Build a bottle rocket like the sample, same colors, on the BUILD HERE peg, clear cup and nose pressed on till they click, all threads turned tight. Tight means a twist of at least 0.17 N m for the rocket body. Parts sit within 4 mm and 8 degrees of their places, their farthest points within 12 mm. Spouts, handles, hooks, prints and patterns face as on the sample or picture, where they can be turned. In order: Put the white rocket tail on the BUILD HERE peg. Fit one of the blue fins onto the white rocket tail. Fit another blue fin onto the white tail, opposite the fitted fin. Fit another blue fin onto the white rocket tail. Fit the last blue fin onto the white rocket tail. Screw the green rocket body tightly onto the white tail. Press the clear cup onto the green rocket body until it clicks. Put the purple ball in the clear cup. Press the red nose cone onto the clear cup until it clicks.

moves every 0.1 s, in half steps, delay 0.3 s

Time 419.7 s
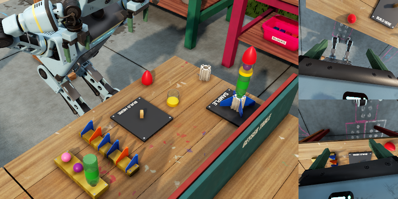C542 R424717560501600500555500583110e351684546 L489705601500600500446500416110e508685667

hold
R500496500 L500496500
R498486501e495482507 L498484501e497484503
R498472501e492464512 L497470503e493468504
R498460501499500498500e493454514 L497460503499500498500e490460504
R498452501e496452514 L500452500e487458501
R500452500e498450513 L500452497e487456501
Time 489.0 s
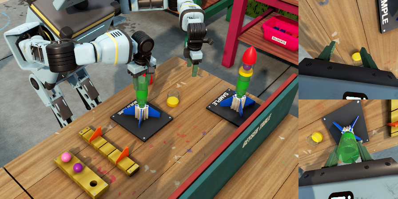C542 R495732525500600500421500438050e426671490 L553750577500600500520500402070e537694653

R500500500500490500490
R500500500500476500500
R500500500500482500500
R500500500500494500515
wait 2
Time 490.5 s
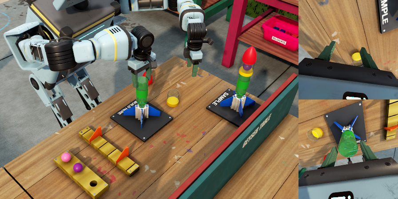C542 R495722525500600500429500430064e424667491 L553750577500600500520500402070e537694653

R441536424500502500500
R441548424
R443548425501504501500 L499500499
R443548425 L488504487
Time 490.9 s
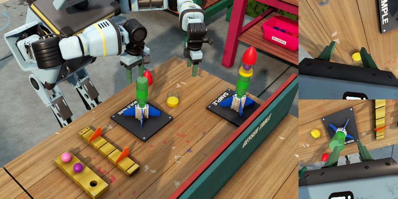C542 R487716514501600500428500431049e415666485 L553750577500600500520500402070e537694653

R441548424500502500500 L473510470
R441548424 L453516448
R441548424499504501500e430526480 L437522430
R441548424 L431526424
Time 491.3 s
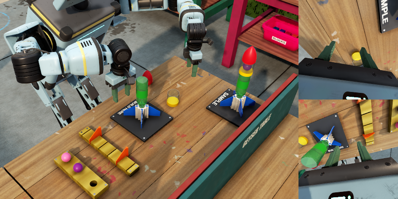C542 R474727497500600501426501432049e399673475 L552751576500600500520500402070e537694652

R443546425500502500500 L435524429e491506430
R443548425500502500500 L449518444e490502444
R441548424500504500500 L465510461e491502457
R443546425 L484504482
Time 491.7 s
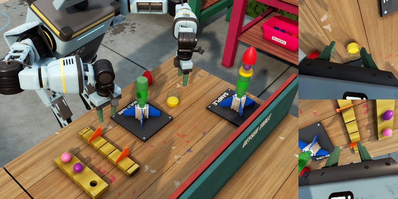C542 R459739478500600500425500434049e380683469 L538756560500600500520500402070e536696635

R443548425500502500500 L495504494
R445546428 L500502500
R449540435499504499500
R463530450
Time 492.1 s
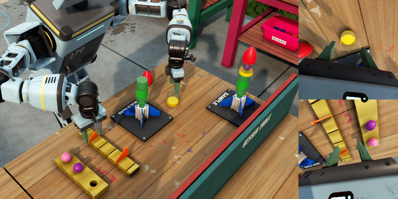C542 R447748463500600501424500435049e371688469 L531758553500600500520500402070e534696630

R475520466
R488510484499500501500
hold
hold
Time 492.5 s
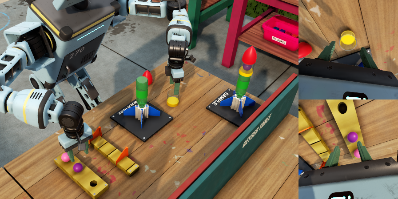C542 R437757449501600501422501437049e362693469 L531758553500600500520500402070e534697630

R500500500
R500500500 L500502500
L500514500
L499530501
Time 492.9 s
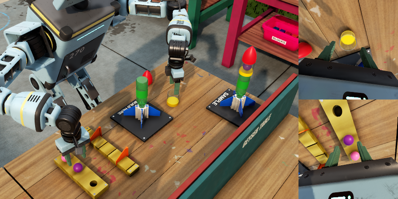C542 R435759447500600500422500437049e361694469 L531758553500600500520500402070e534697630

L500546500
L500556500
L500550500
L500536500500500500497
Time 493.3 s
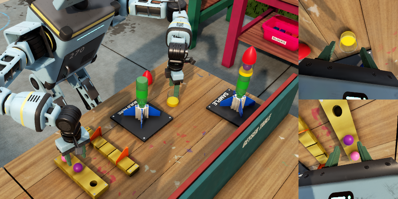C542 R435759447500600500422500437049e361694469 L531762553500600500520500402070e535698630

L500518500
L500506500500500500497
hold
L500500500500500500497
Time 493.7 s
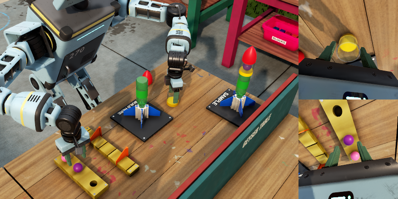C542 R435759447500600500422500437049e361694469 L531772553500600500520500402067e534704629

hold
L500500500500500500497
hold
L500500500500500500497
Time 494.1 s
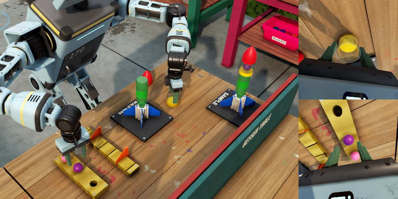C542 R435759447500600500422500437049e361694469 L531772553500600500520500402062e534704629

hold
L500500500500500500497
hold
L500496500
L500482500e501484501
Re503494503 L500460500
L499430501
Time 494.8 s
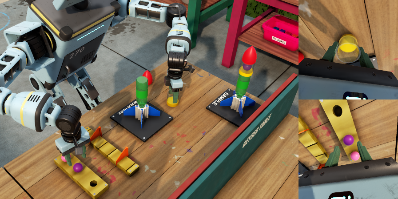C542 R435759447500600500422500437049e361694469 L531772553500600500520500402057e534704629

L499404499
L492394494
L485390487e491446487
L476392476500502500500e486440475
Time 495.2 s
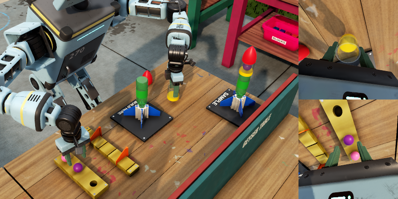C542 R435759447500600500422500437049e362693469 L531761553500600500520500402057e535699630

L465398467500504500500
L454408458503506500500
L444416448500506500500
L438424440500506500500
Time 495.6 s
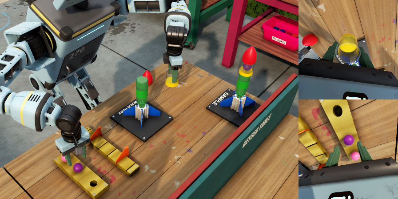C542 R435759447500600500422500437049e362693469 L527737549500600499519499402057e533687627

L436430439500506500500
L435438437500508500500e444460432
L440448443500506500500
L458480460500504500500
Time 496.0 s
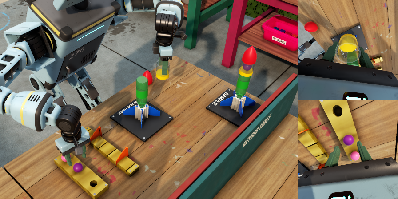C542 R435759447500600500422500437049e362693469 L513717536500600500514500401057e522676611

L478510476
L495516491
hold
hold
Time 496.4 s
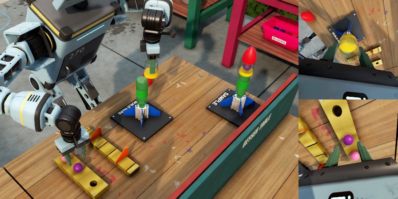C542 R435759447500600500422500437049e362693469 L503711527500600500511500401057e514672602

hold
R500520497 L482502498500500500493
R499540496 L463504495
R497546497 L459508494
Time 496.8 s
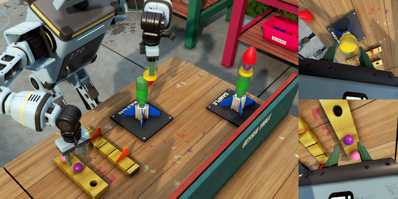C542 R435759447500600500422500437049e362693469 L503712526500600500511500401057e514673601

R500542500 L463510495
R501526501 L479514498
R500510500 L494518500
L501526501
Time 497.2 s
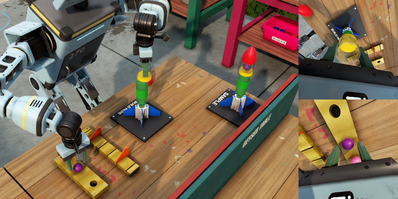C542 R435767446500600500422500437049e362695469 L496713525500600500511500401056e513673599

L501532501
L500532500
L500536500
L501538499
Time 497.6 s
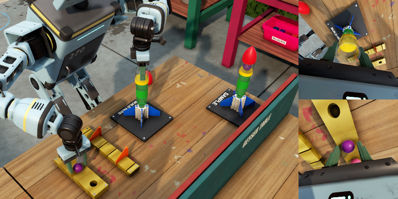C542 R435769446500600500422500437049e363696469 L494718525500600500511500401056e513675598

hold
L501526499e501504499
R503500497 L501512499
L501500499
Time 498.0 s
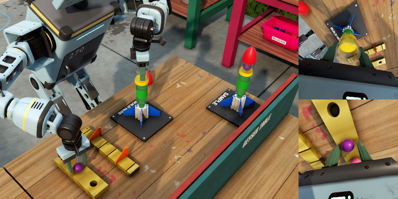C542 R434769447500600500422500437049e363696469 L494718525500600499511499401056e514676599

L500488500
L500486500
hold
hold
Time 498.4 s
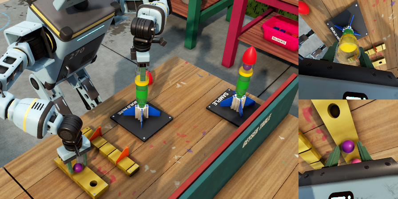C542 R435769446500600500422500437049e363696468 L494718525499600500511500401056e513675599

L500498500
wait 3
L500508500500500500508
R500500500500500500497 L500514500500500500514
L501510501
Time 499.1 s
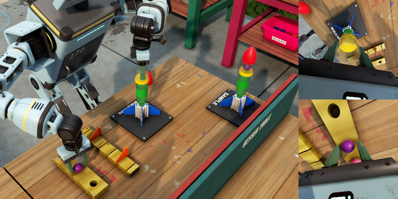C542 R435769446500600500422500437049e363696469 L494716525500600500511500401056e513674599

R500500500500500500497
hold
R500500500500500500497
hold
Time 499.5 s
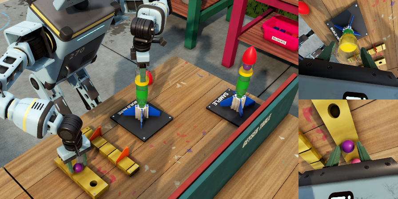C542 R435769446500600500422500437043e363696469 L495718525500600500511500401070e513675599

R500500500500500500497
hold
R500500500500500500497
hold
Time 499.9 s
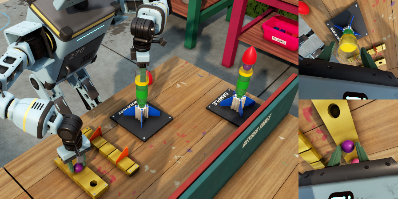C542 R435769446500600500422500437037e363696469 L494718525500600500511500401070e513675599

R500498500 L499498499
R500482500 L500484500
R504462504 L500464500
R517444522 L500438503
R532430541 L499424511
R544432560e528466499 L502440541500498500500e508464533
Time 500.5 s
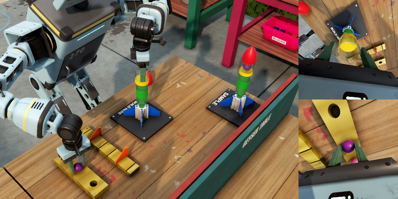C542 R435767446500600500422500437036e363696469 L494717525500600500511500401070e513675599

R555436572 L506472575500496500500e538476563
R559438576 L510506594500494500500e557498581
R559440576 L509532597500492500500e558510585
R559440574 L507542597501492501500
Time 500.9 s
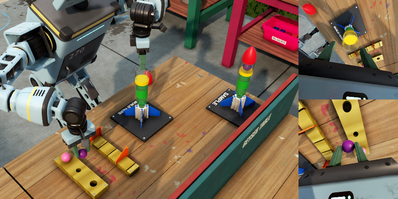C542 R443752457500600500422500437036e368689469 L495702531500600500512500401070e515667606

R556442574 L505544598501494501500
R557440575 L508544598500494500500
R557440575 L508546598501494501500
R559440574e567456523 L507550594501494501500
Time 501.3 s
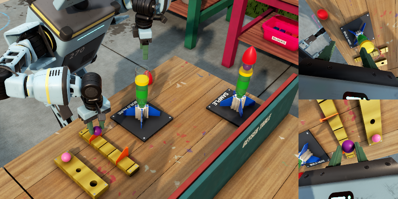C542 R454740472500600500422500437036e377683469 L496707550500600500517500401070e524669620

R557442572e569454529 L507556588501494501500
R557440575e571458533 L506566581501494501500
R557440575e570460539 L506576573500494500500
R557442572 L506586557500496500500
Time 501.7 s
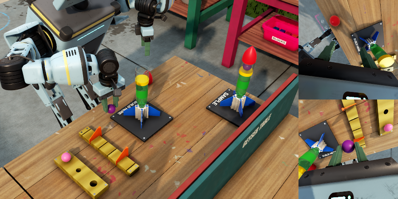C542 R469725490500600500422500437036e395672475 L498719574500600499521499402070e533677644

R559442574500500500500 L504592543
R559440574 L501594528503498500500e507542526
R555446572 L502588517
R549470563 L501566507
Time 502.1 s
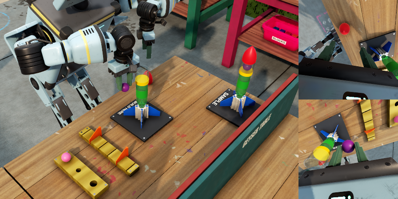C542 R480713505500600500422500437036e407666481 L499734587500600499525499403070e535685655

R540500550 L500544503
R521524527 L500522500
R507534507
R499524499 L499500499
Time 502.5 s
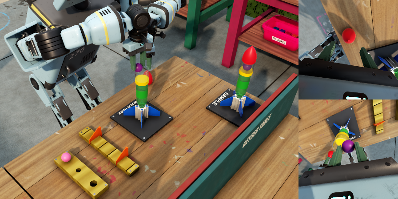C542 R492702521500600500422500437036e421660493 L499753592500600500526501403070e537694659

R499508499
hold
hold
R500500500500500500497 L501514499
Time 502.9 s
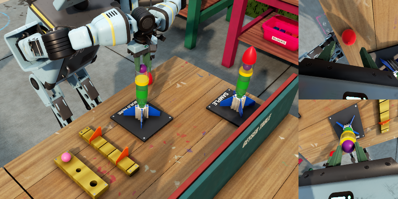C542 R495708524500600500422500437036e424662494 L499756592500600500526501403070e537695659

L501530499
L503550500
R500500500 L506562500
L504564499
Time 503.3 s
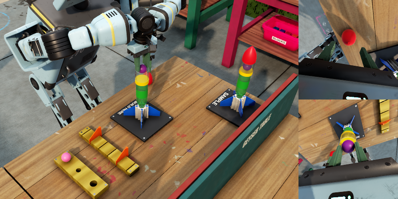C542 R495708524500600500422500437036e424662494 L499757592500600500526500403070e537696658

L501558499e501526499
L500548500e500520497
L500534500e500514497
L500518500
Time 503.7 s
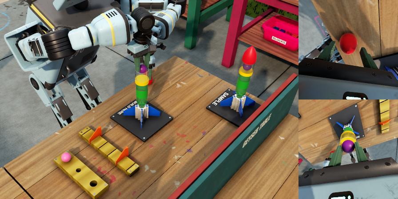C542 R495708524500600500422500437036e424662494 L500769592500600501526501403070e537703658

L500506500
hold
R500500500500500500508 L500500500499500499497
hold
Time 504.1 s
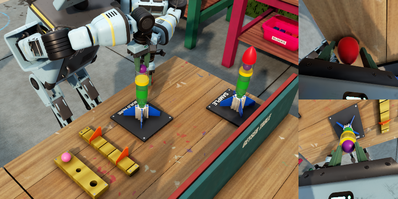C542 R495708524500600500422500437036e424662494 L500777592500600500526501403070e537707657

L500500500500500500497
hold
L500498500500500500497
hold
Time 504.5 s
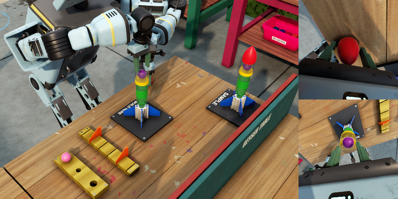C542 R495708524500600500422500437044e424662494 L500777592500600500526500403064e537707657

L500500500500500500497
hold
L500500500500500500497
hold
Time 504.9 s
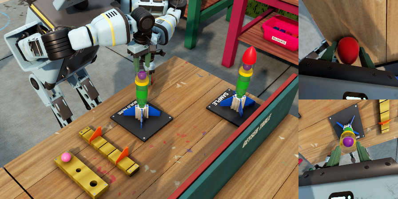C542 R495708524500600500422500437044e424662494 L500777592500600500526500403061e537707657

L500500500500500500497
hold
R500498500 L500498500
R500484500 L500482500
R496470496 L499462499
R477462480 L499438493
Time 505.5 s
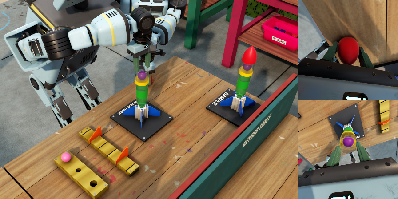C542 R495708524500600500422500437044e424662494 L500777592500600500526500403056e537707657

R457464461 L501418486
R438480443e435492461 L501406472500502500500e500446479
R428498433e423500454 L502404458e497444464
R424504428 L500410443501504501500e497452449
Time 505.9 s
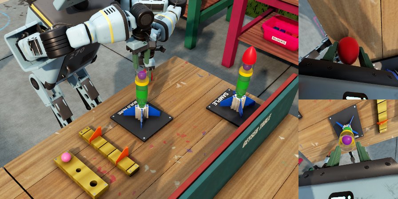C542 R493702523500600500422500437044e422660494 L500769591500600500526500403056e537703657

R423504430 L502418434501506501500e495454437
R424506431 L504422427500506500500
R425506433 L504424424500504500500
R428504436 L504426424500504500500
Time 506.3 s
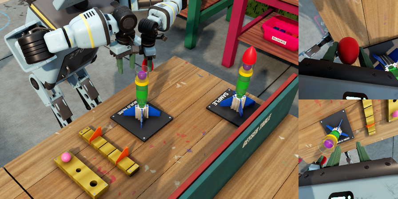C542 R476700507501600500422501437044e401661482 L500746580500600500523500403056e536689646

R436504442 L504426424499506499500
R453502457 L504426424499506499500
R469502472 L504424424500506500500
R485500487 L505424425500506500500
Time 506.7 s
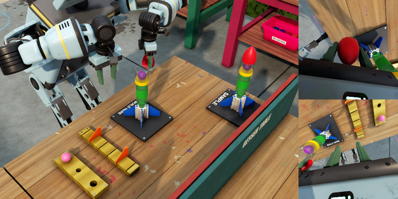C542 R461701494501600500422501437044e388665476 L501731565500600500520500402056e534683635

R496500496 L504426424e454458431
L505426422499504499500e448458434
L505430425499506499500e442464431
L504452427499506499500
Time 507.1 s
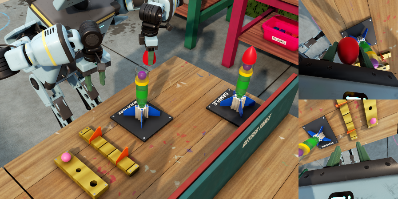C542 R453702487500600500422501437044e380668474 L502714548500600500515500401056e526675620

L503482432499504499500
L505510458
L504528483
L503524497
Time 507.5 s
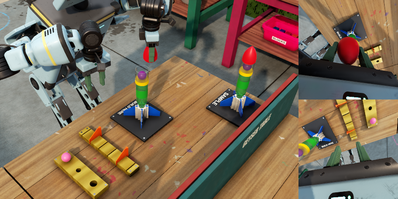C542 R453702487500600500422500437044e380668474 L503700532500600500511500401056e514668604

hold
hold
hold
L483502499500500500493
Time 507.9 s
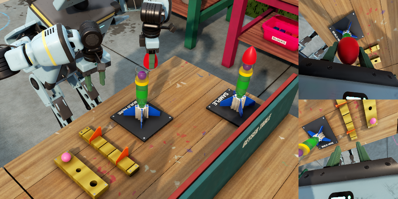C542 R454702487500600500422500437044e380668474 L503704526500600500511500401056e511670599

L465504497
L459508494
L465512494
L479516498
